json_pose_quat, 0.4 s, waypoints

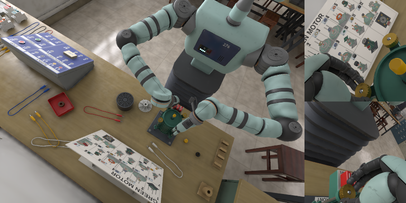R 370 -42 975, 0 0 -100, -81 59 0, 21, tips 13 23 105, 20 56 105, 6 56 105. L 466 55 975, -1 0 -100, -93 36 1, 20, tips 12 -22 105, 20 -55 106, 5 -55 106. Base. Camera 748 -42 1659, -44 -12 -89, -52 84 15
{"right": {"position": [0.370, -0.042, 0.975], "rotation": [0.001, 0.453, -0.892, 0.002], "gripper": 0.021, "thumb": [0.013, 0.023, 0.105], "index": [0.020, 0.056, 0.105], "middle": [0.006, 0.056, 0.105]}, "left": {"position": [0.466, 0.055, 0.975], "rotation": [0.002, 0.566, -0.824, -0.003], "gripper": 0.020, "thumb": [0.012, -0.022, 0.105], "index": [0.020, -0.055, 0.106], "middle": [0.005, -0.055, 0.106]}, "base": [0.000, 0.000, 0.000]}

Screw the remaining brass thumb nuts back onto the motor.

{"right": {"position": [0.371, -0.042, 0.975], "rotation": [-0.001, 0.238, -0.971, 0.004], "gripper": 0.003, "thumb": [0.015, 0.042, 0.098], "index": [0.019, 0.047, 0.103], "middle": [0.005, 0.048, 0.102]}, "left": {"position": [0.465, 0.054, 0.973], "rotation": [0.003, 0.362, -0.932, -0.005], "gripper": 0.003, "thumb": [0.014, -0.041, 0.099], "index": [0.019, -0.047, 0.102], "middle": [0.005, -0.048, 0.102]}}
